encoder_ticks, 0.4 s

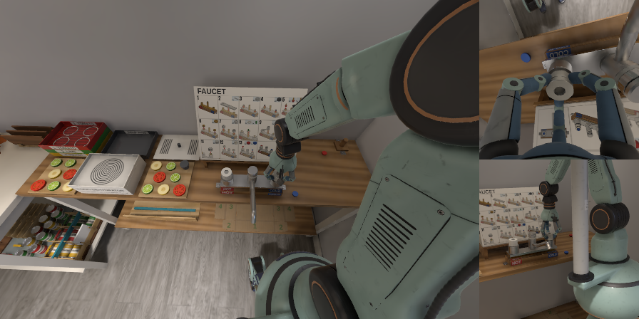R joints -4 11 130 -6 32 -30, 340 13 114, -1 -5 -100, 77 63 -4, 32, tips 0 -21 145, 21 12 144, -22 13 144. Torso joints 289. Base. Camera 41 202 689, 56 -6 -82, -12 -99 0
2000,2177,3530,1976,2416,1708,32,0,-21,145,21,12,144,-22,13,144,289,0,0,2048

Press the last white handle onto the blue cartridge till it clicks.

1998,2205,3531,1971,2392,1716,17,0,15,121,-21,-12,108,21,-12,109,288,0,0,2048
